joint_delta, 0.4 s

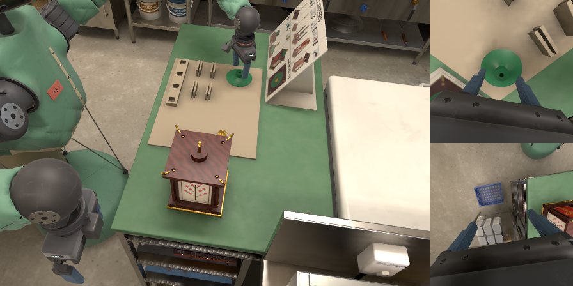R joints 24 119 -5 110 122 -99 15, 492 -627 277, 0 0 -100, 0 100 0, 110. L joints 122 38 -120 101 113 -77 83, 781 171 54, 0 0 -100, -48 88 0, 66. Torso joints 474. Base. Camera 718 -836 896, -1 61 -80, 100 7 4

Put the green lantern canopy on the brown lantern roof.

R502500499501500500500500 L496498489505494515502478 B500500500
